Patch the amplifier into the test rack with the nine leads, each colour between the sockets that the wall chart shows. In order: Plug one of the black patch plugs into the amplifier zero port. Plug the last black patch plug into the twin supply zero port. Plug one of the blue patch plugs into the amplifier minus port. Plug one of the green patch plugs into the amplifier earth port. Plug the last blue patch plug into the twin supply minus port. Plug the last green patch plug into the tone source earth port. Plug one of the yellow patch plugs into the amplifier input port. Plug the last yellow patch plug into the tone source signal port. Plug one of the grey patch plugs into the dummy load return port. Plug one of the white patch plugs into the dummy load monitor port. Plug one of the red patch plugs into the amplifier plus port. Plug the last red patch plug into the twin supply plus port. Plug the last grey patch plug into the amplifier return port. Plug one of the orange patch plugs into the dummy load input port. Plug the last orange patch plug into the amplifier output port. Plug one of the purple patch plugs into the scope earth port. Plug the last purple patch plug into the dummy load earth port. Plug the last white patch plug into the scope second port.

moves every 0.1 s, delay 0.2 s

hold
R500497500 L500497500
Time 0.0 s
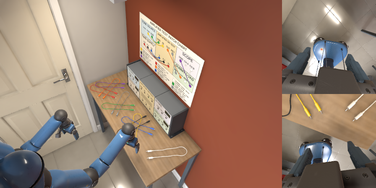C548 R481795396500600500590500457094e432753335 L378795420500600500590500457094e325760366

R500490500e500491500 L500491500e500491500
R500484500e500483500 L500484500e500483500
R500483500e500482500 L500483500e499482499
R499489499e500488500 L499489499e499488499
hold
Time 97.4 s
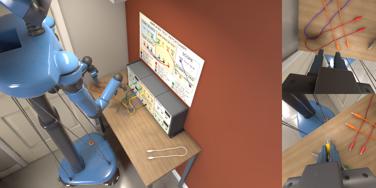C548 R435798512463593501492496600011e422753441 L402793553512599507551500414030e338752496

R511486514497531502500
R511488515499532501500
R511490514500533500500
R512489513500533500500
R512489513500534500500
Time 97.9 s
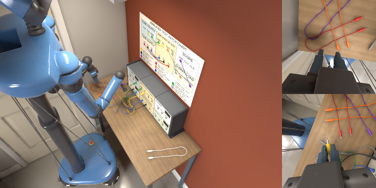C548 R440789518465592517543500590011e423753440 L402793553512599507551500414030e338752496

R512490513500534500500
R513491513500533500500
R513491513500533500500
R513491513500533500500
R514490512500534500500
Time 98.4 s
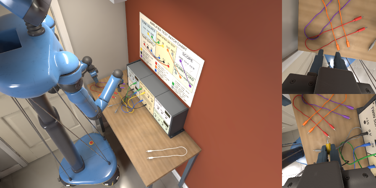C548 R448783526484592535591500541011e422754438 L402793553512599507551500414030e338752496

R514491511500534500500
R513492511500533500500
R513492511500533499500
R514491510500534499500
R513492510500534500500
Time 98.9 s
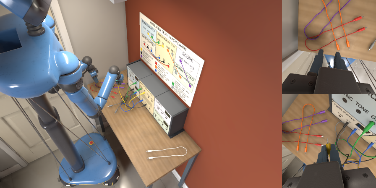C548 R455779532506592538599500485011e421753441 L402793553512599507551500414030e338752496

R513492510501534500500
R513493509500533500500
R513497509500531500500
R516511510500522500500
R518525511500512500500
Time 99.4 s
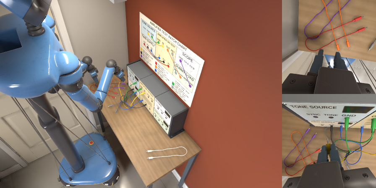C548 R463775538530592525566500425011e422750451 L402793553512599507551500414030e338752496

R518524511501505500500
R515516509
R509507505
hold
hold
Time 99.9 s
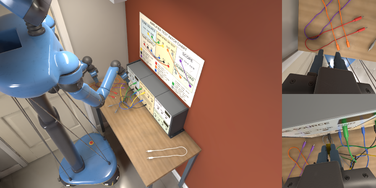C548 R472784543534592520552500414011e426747458 L402793553512599507551500414030e338752496

hold
R503500502500500499500
R507500505501500498500
R509500506
R509500505
